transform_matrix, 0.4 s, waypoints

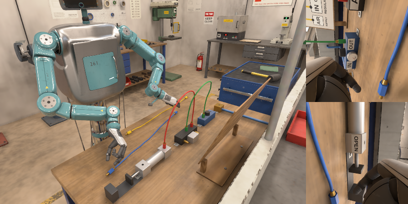R 480 -232 55, 13 -72 -69, 99 15 3, 18, tips 15 24 124, 15 71 125, 6 43 74. L 378 378 58, -9 71 -70, -99 -17 -4, 18, tips 15 -24 124, 15 -71 125, 6 -43 74. Base. Camera 1060 -567 653, -62 65 -44, 73 68 -2
right matrix: -0.077 0.989 0.129 0.480 0.682 0.147 -0.717 -0.232 -0.727 0.033 -0.685 0.055; gripper: 0.018; thumb: 0.015 0.024 0.124; index: 0.015 0.071 0.125; middle: 0.006 0.043 0.074
left matrix: 0.143 -0.985 -0.093 0.378 -0.685 -0.166 0.710 0.378 -0.715 -0.038 -0.698 0.058; gripper: 0.018; thumb: 0.015 -0.024 0.124; index: 0.015 -0.071 0.125; middle: 0.006 -0.043 0.074
base: 0.000 0.000 0.000

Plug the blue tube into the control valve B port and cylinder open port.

right matrix: -0.077 0.989 0.130 0.480 0.680 0.147 -0.718 -0.231 -0.729 0.033 -0.684 0.055; thumb: 0.014 0.024 0.124
left matrix: 0.143 -0.985 -0.092 0.378 -0.686 -0.166 0.709 0.380 -0.714 -0.038 -0.700 0.057; thumb: 0.015 -0.025 0.124; index: 0.015 -0.070 0.125; middle: 0.006 -0.043 0.075
base: 0.005 -0.015 0.000
